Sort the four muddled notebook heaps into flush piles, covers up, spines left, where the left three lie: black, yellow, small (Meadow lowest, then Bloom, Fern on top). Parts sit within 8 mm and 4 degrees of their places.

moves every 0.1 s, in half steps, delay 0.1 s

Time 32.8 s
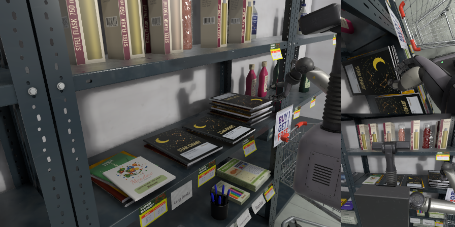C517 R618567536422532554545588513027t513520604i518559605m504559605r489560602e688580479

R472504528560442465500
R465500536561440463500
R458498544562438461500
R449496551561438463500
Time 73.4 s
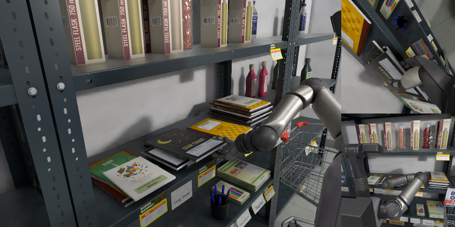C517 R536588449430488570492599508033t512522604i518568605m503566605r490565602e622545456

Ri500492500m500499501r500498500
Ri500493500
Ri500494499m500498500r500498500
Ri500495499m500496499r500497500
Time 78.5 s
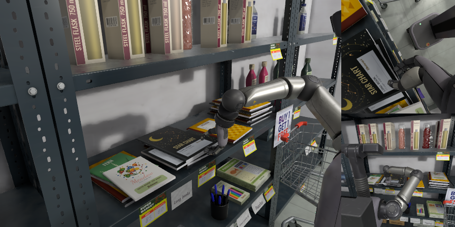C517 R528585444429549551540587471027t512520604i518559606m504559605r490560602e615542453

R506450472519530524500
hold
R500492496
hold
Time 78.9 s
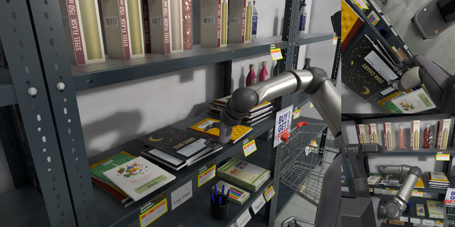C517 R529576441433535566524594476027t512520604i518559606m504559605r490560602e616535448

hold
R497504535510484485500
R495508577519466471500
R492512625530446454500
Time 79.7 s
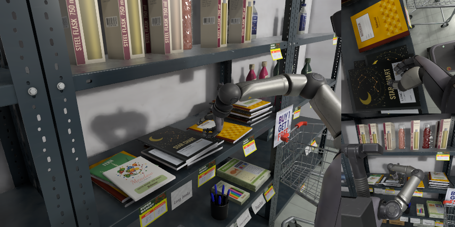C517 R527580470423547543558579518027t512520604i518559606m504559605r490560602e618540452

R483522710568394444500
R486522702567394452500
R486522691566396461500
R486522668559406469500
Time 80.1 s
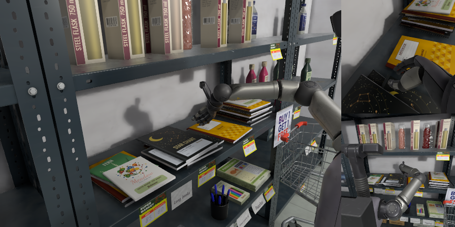C517 R524584500422560517552548571027t512520604i518559606m504559605r490560602e618548456

R488522647553416477500
R490520614542434486500
R493522583531452490500
R495526547520472497500
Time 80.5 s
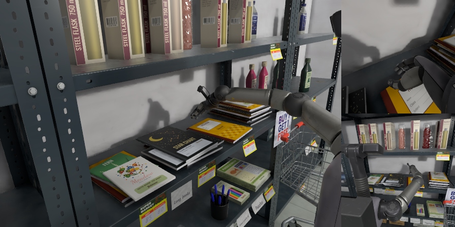C517 R523589528430571497509514599027t512520604i518559606m504559605r490560602e612558459

R497530520
R498530506
R501526498
R508516490
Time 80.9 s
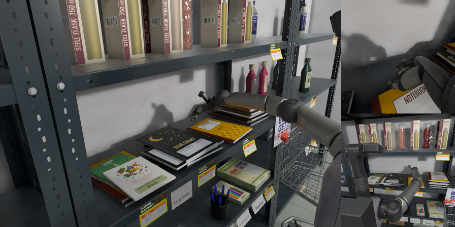C517 R523594533431572495501507600027t512520604i518559606m504559605r490560602e608565460

R521508478
R539500463
R554496452
R555498450r500499500
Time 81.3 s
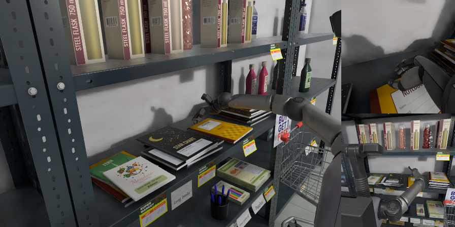C517 R527596529430572496501507600027t512520604i518559606m504559605r490560602e615563461

R547498456
R529500468
R515498482
R505480493
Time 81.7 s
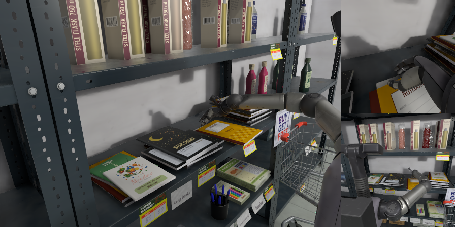C517 R534596523430572496501507600027t512520604i518559606m504559605r490560602e628560461

R501458498498502499500
R515452489491516501500
R539462476480534503500
R577478454462564509500e561484491
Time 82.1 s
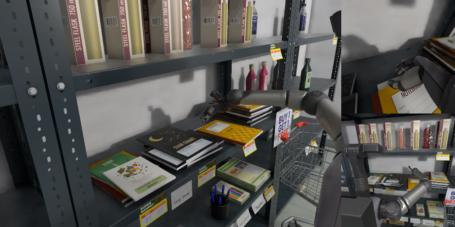C517 R535591522430571497506510599027t512520604i518559606m504559605r490560602e629558461

R609486436445592516500
R631490423434612522500
R640492418430618527500
R640498416430618533500
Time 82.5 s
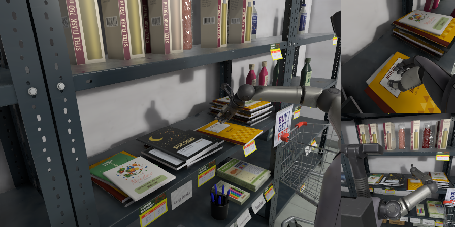C517 R553588512425565514551542575027t512520604i518559606m504559605r490560602e641556459

R640504416430616540500
R639510415431614547500
R636514416434610552500
R617518428444594547500
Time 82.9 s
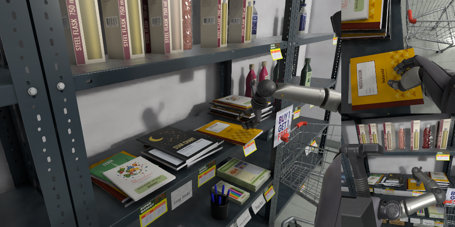C517 R578589498428557540565576508027t512520604i518559606m504559605r490560602e658561454

R589520444457572540500
R554532465474544524500
R523544483487522512500
R506552496
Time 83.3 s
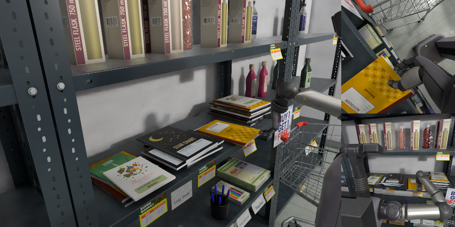C517 R592593490436553556541585467027t512520604i518559606m504559605r490560602e672574447

R497554501
R497540501
R498522499
hold
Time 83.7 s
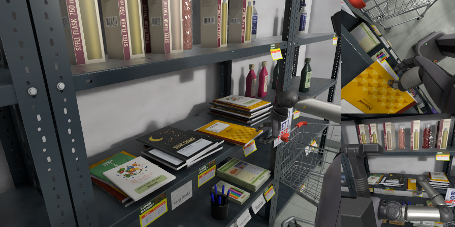C517 R593601490436553556540585465027t512520604i518559606m504559605r490560602e674577446

hold
hold
R489498507
R477498515
R466498523
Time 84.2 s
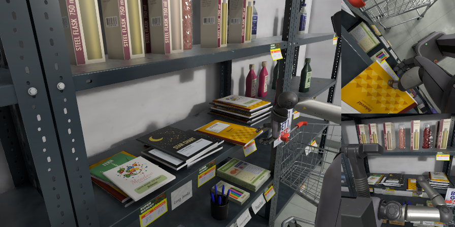C517 R592601490436553556540585465027t512520604i518559606m504559605r490560602e674577446

R460498528
R465500525
R471498519501500503500
R486492508511500515500
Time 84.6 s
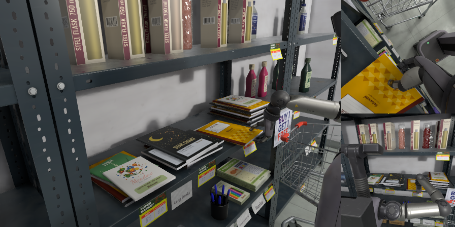C517 R586601495436553556540585465027t512520604i518559606m504559605r490560602e669572449

R498486499525500531500
R510480491543500550500
R513474488555500563500e580604419
R512472485555500563500e571596413
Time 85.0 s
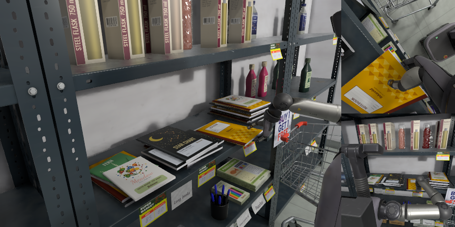C517 R585600496430536561527593476027t512520604i518559606m504559605r490560602e674577446

R509476486545500551500t500504500i500495500m500496500r500501500e550576425
R505484491529500532500t500505500i500499500m500499500
hold
Rt500504500
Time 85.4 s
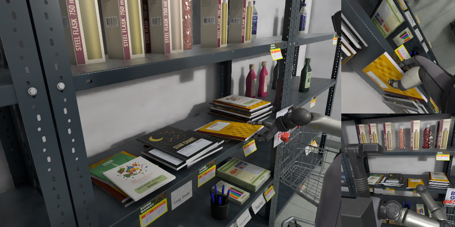C517 R587595495425497566498600502024t512521604i518558606m503558606r490560602e683591433

Rt500504500
Rt500504500
Rt500504500
Rt500504500
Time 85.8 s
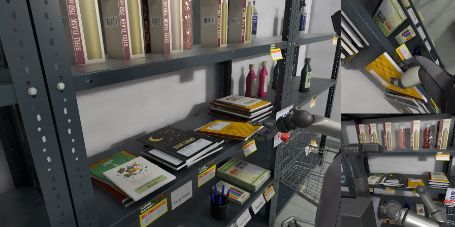C517 R587594494425491566494600506020t512527604i518559606m503559606r490561602e684592432

Rt500504500
Rt500504500
Rt500504500
Rt500504500
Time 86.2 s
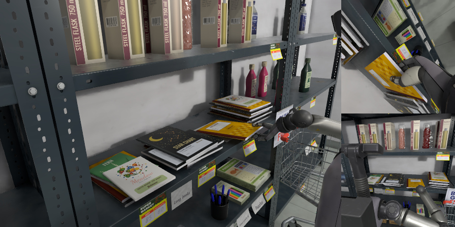C517 R587594494425492566494600506015t513531604i518559606m503559606r490561602e684592432

Rt500504500
Rt500502499i500496499m500498499
Rt501512494i499489497m500495498r500498500
Rt503523487i499483495m500491497r500497499
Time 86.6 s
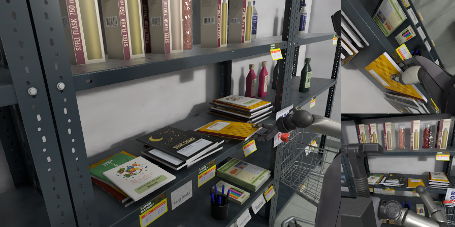C517 R587594494425492566494600506011t513535605i518559606m503559606r490561602e684592432

Rt505529481i499479492m500489496r500495499
Rr500495499
Rt504526483
hold
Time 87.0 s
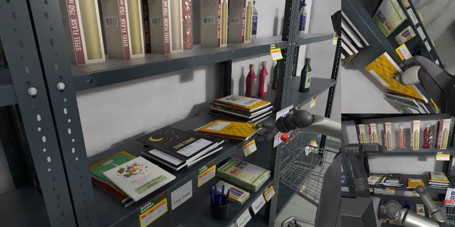C517 R587594494425492566494600505004t513540602i518556605m503556604r490556601e684592432

Rr500497500
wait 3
R499494497r500496499
R499480497503500503500
R499460497506500507500
R501434498510500512500
R501416496511500515500
